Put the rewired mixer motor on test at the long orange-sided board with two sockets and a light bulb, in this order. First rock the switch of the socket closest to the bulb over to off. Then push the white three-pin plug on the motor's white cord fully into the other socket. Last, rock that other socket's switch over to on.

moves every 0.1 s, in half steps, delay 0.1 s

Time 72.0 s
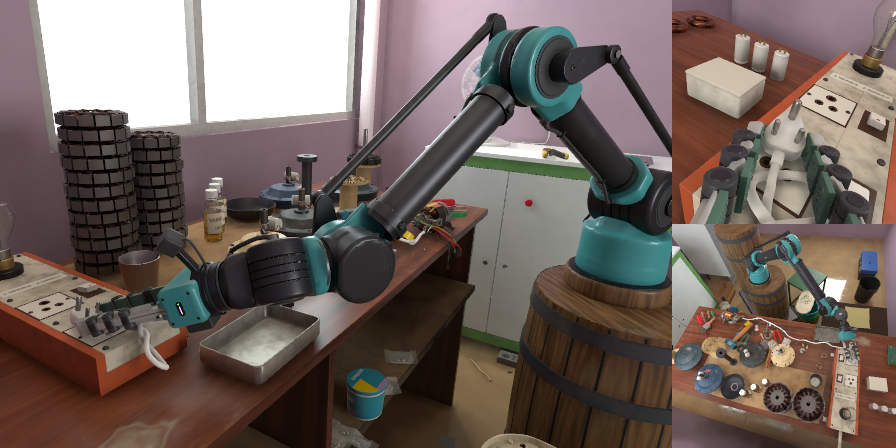C517 R426579391406531509510499600033

hold
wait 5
R500496500
R508478499
R516460499504500501500
R518448499521496498500
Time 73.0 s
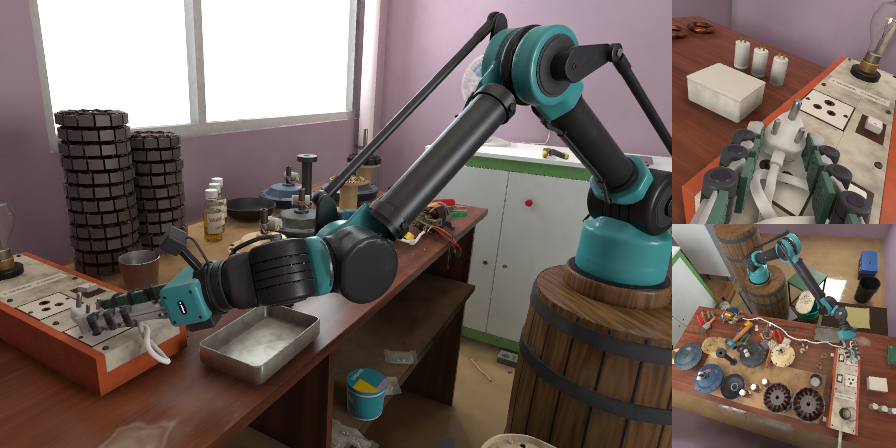C517 R427577390405531509510499600033

R517448500540490497500
R512456501554486495500
R506466502559484494500
R504476501562486493500
R504484501564486495500
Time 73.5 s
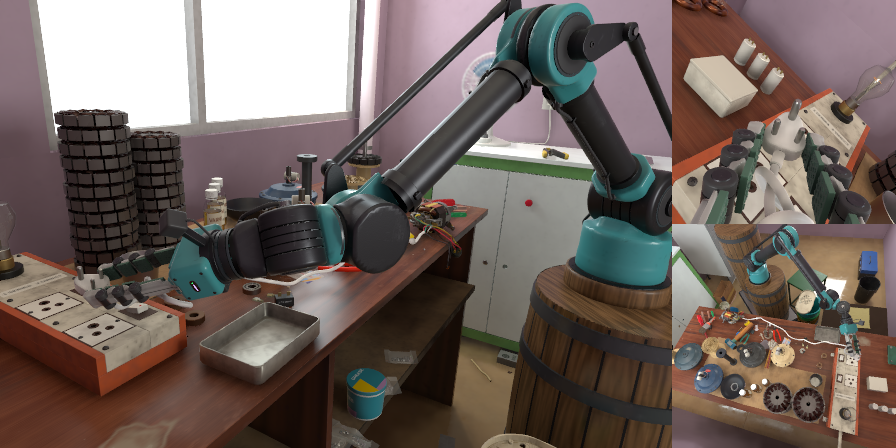C517 R430566390406531513496451587033

R503490500564486495500
R503492500562484493500
R503494500562484493500
R504496501562486493500
R504496501562486493500
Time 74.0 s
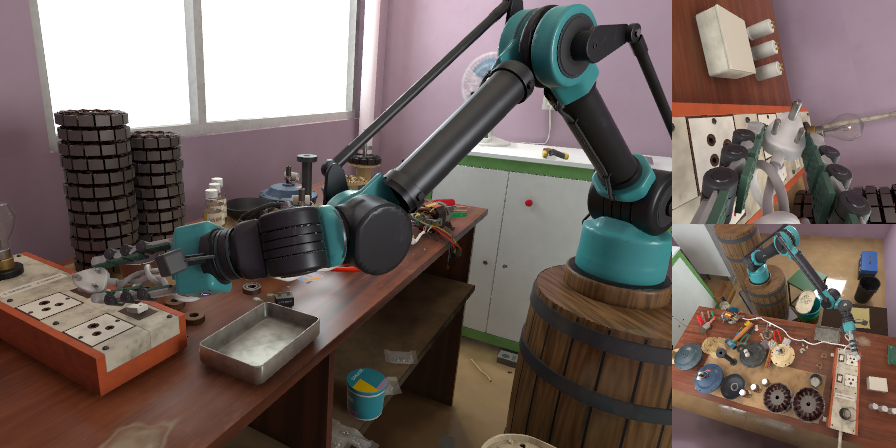C517 R430565390406528517481412543033

R502494501562486493500
R502494501563488492500
R502496501563490492500
R502496501564494487500
R500498500562502483500
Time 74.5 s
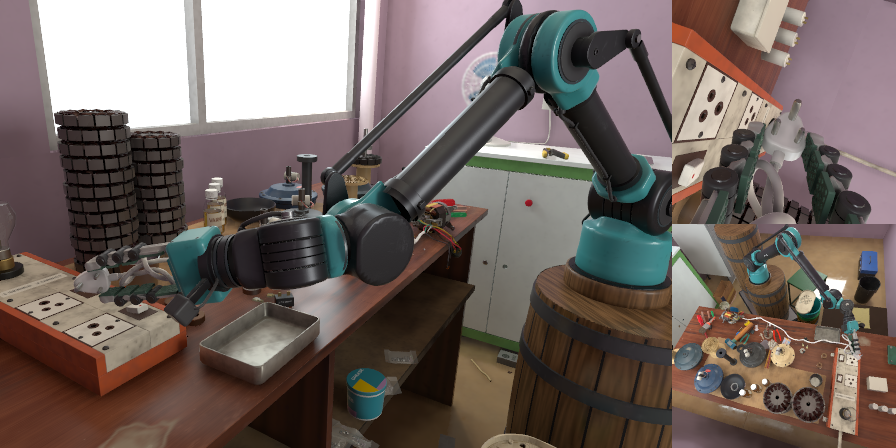C517 R430565390406525523471406484033

R500500497561508481500
R500500497561512481500
R500500500561514481500
R498500499559514481500
R500500497559514481500
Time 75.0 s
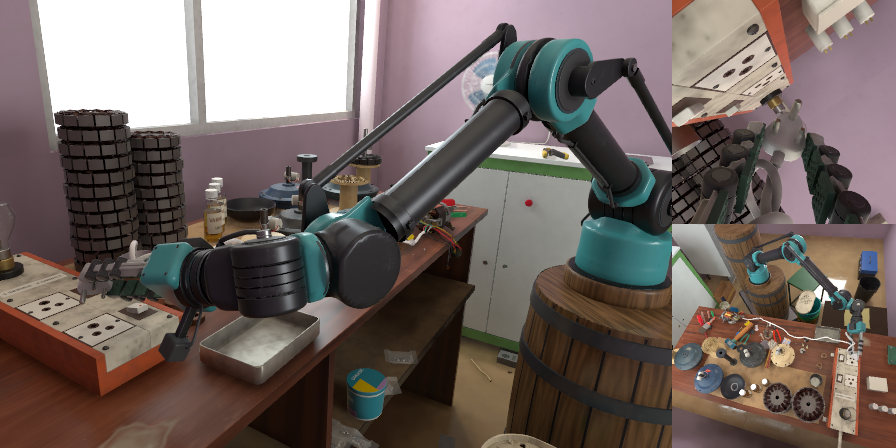C517 R430566390414524544453432445033

R498500499560512479500
R493504502560510479500
R488510509555508479500
R487512511547504480500
R486512512537502483500
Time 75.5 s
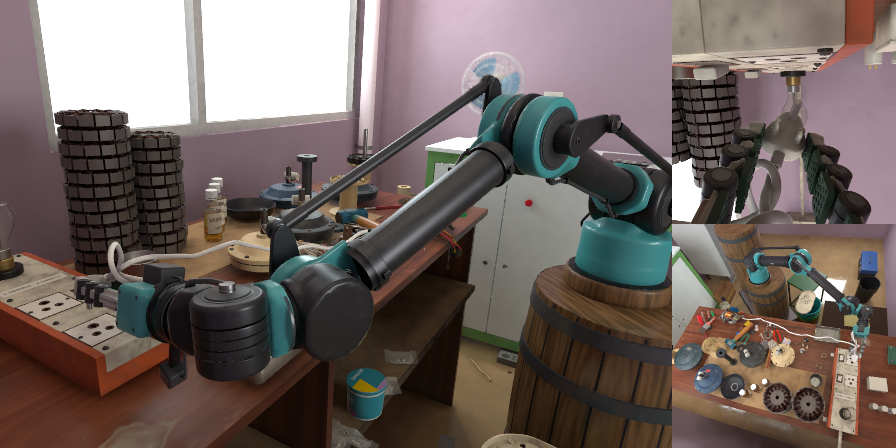C517 R427569390423511562437483424033

R488508509528502486500
R492506507520502490500
R496502505511500495500
hold
hold
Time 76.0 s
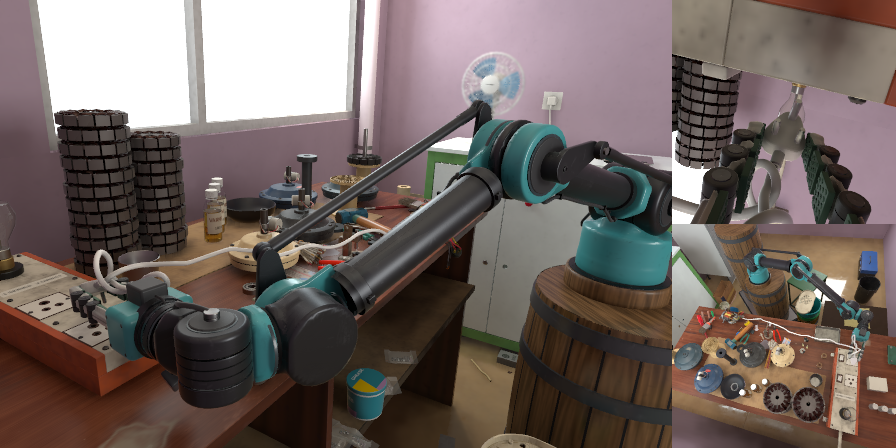C517 R425571392424507564436500424033

hold
R503506500
R504516498
R501514498
R502508501
R502506501
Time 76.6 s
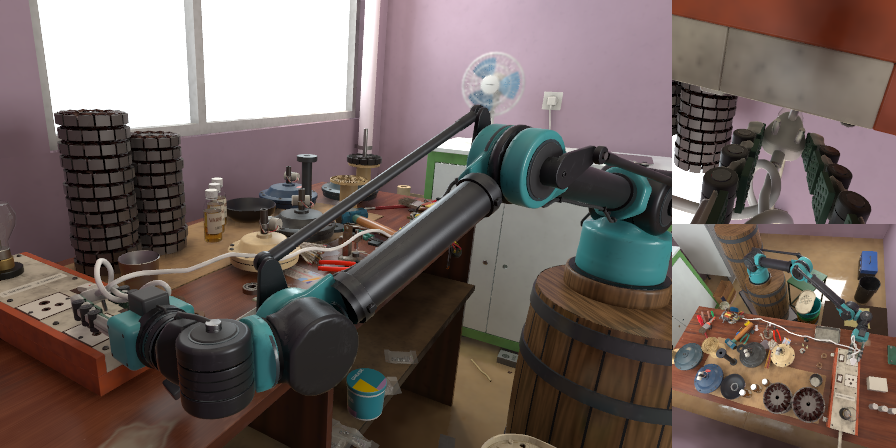C517 R425574391424507564436500424033

R502504501
hold
hold
hold
hold
hold
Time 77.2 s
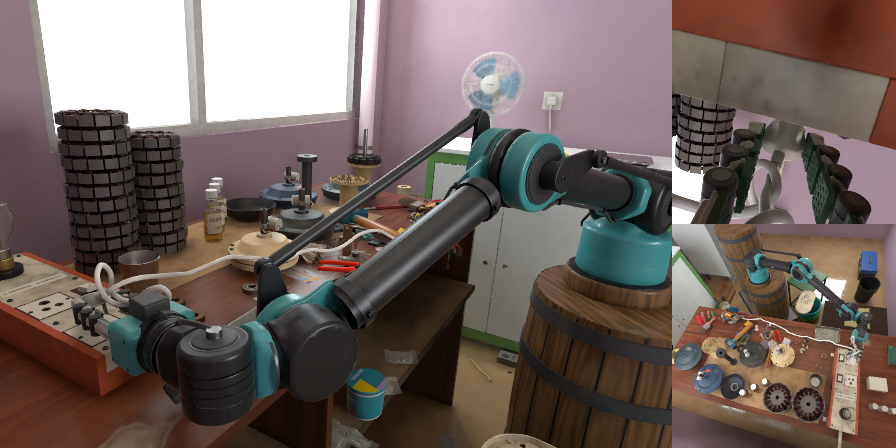C517 R425575391424506564436500424033

hold
R501500498
R502502497
R505502496
R505504496
R505504496
R505500496
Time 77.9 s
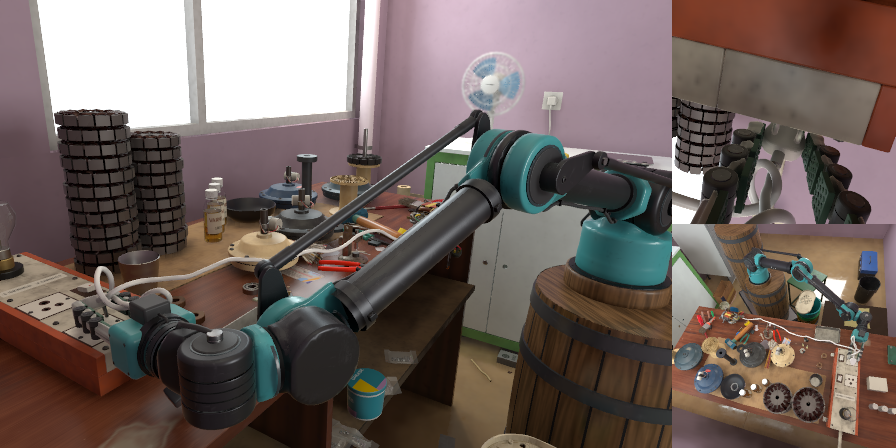C517 R426576390424506564435500424033

R507500498
R508500496
hold
hold
hold
